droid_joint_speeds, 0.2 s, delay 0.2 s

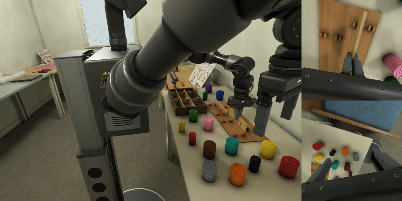R joints 149 46 -130 120 -79 36 -142, 420 -361 342, 0 0 -100, -90 -43 0, 110. L joints 95 0 -115 57 -71 17 54, 629 85 77, 0 0 -100, -100 8 0, 4. Torso joints 720. Base. Camera 110 -680 571, 6 91 -41, 99 -10 -7

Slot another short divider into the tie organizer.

[0.00, 0.02, -0.01, 0.01, 0.00, -0.01, -0.01, 0.00, 0.14, 0.45, -0.02, 0.79, 0.09, -0.16, -0.42, 1.00, 0.001, 0.000, 0.000, 0.00]
